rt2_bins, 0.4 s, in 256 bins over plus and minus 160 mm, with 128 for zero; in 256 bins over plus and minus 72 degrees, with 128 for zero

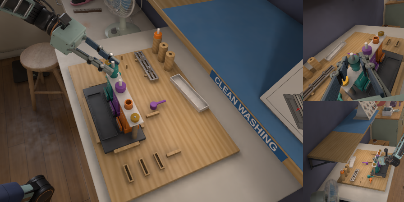R 554 56 176, 39 -82 -43, -90 -43 0, 32. Base. Camera 250 -398 671, 48 41 -78, 72 -69 8

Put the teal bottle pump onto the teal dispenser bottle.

0 128 129 125 128 128 128 212 128 128 128
